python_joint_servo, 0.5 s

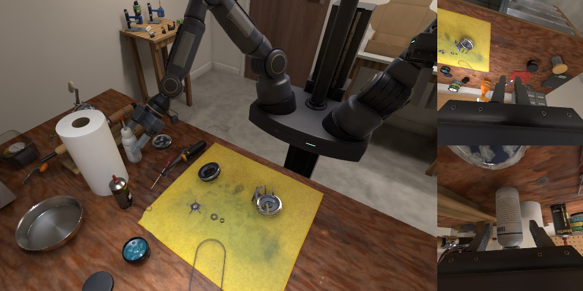R joints 25 31 7 103 30 -17 -50, 611 -403 72, 78 -21 -59, 26 96 0, 72. L joints 0 -24 16 110 -26 69 25, 340 253 322, 51 8 -86, -17 99 0, 16. Torso joints 530. Base. Camera 913 147 594, -60 -41 -69, -56 83 0
right.servo_j([0.445, 0.544, 0.124, 1.791, 0.524, -0.304, -0.878])
right.gripper.move(0.072)
left.servo_j([-0.002, -0.412, 0.286, 1.923, -0.445, 1.208, 0.434])
left.gripper.move(0.016)
torso.move(0.530)
base.move(0.000, 0.000, 0.000)

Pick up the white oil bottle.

right.servo_j([0.445, 0.544, 0.125, 1.794, 0.522, -0.308, -0.878])
right.gripper.move(0.060)
